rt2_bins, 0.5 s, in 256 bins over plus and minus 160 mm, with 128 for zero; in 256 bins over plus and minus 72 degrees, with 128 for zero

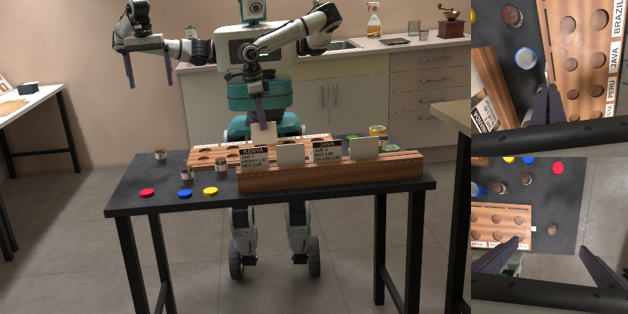R 401 -360 319, 0 0 -100, 0 -100 0, 128. L 450 28 148, -2 11 -99, -100 -9 1, 3. Base. Camera 1987 126 642, -92 -12 -36, -9 99 -10

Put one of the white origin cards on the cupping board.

0 128 128 128 128 128 128 0 123 43 101 128 128 128 255 128 128 128
